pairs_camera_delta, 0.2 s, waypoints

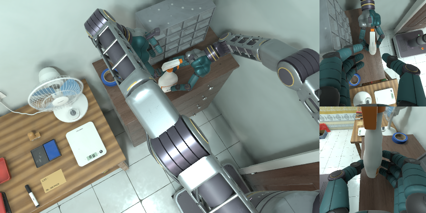R 64 -138 1258, -79 51 34, -43 -86 29, 51, tips 0 -40 231, 37 41 235, 0 39 235, -37 35 234. L -22 -194 1011, 46 16 88, 30 90 -32, 67, tips 0 49 232, 37 -47 234, 0 -47 234, -37 -47 234. Camera 2095, 4 -34 -94

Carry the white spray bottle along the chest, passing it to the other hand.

R: position x=+0 y=+0 z=-3 rotation rx=+0.0 ry=-0.2 rz=+0.1 grip=-15 thumb thumb_x=+0 thumb_y=+19 thumb_z=-6 index index_x=+0 index_y=-11 index_z=-3 middle middle_x=+0 middle_y=-12 middle_z=-3 ring ring_x=+0 ring_y=-11 ring_z=-3 | L: position x=+0 y=+0 z=+0 grip=+1 thumb thumb_x=+0 thumb_y=+0 thumb_z=+0 index index_x=+0 index_y=+0 index_z=+0 middle middle_x=+0 middle_y=+0 middle_z=+0 ring ring_x=+0 ring_y=+0 ring_z=+0
